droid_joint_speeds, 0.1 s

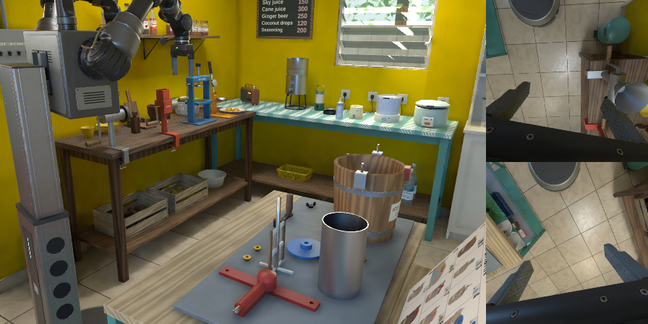R joints 140 -13 -138 84 -31 54 -166, 523 19 484, 0 0 -100, 0 100 0, 110. L joints -20 138 21 101 -71 42 127, 444 475 526, 0 0 -100, 0 100 0, 110. Torso joints 940. Base. Camera -493 -1456 640, 65 70 -30, 73 -68 1

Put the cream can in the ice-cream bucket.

[0.02, 0.04, 0.00, 0.06, 0.00, -0.04, -0.01, 0.00, 0.01, 0.02, 0.01, -0.01, -0.01, 0.02, 0.00, 0.00, 0.000, 0.111, -0.001, -0.29]
